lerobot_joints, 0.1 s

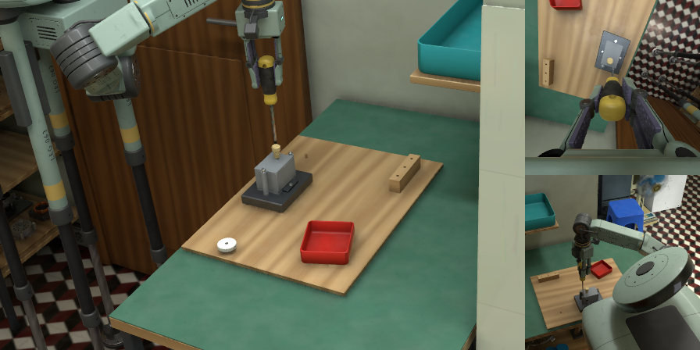R joints 58 118 -64 108 -55 103 133, 611 39 266, 0 0 -100, -95 -31 0, 31. Torso joints 610. Base. Camera 1503 -1283 1008, -49 70 -52, 85 52 -11
{"j1.pos": 58.4, "j2.pos": 117.5, "j3.pos": -63.6, "j4.pos": 108.3, "j5.pos": -54.7, "j6.pos": 103.2, "j7.pos": 132.9, "grip.pos": 26, "t1.pos": 610.4, "forward.pos": 0.0, "left.pos": 0.0, "turn_left.pos": 0.0}

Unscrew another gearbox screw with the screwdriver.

{"j1.pos": 58.3, "j2.pos": 117.5, "j3.pos": -63.6, "j4.pos": 108.3, "j5.pos": -54.7, "j6.pos": 103.2, "j7.pos": 133.0, "grip.pos": 0, "t1.pos": 610.4, "forward.pos": 0.0, "left.pos": -0.2, "turn_left.pos": 0.0}
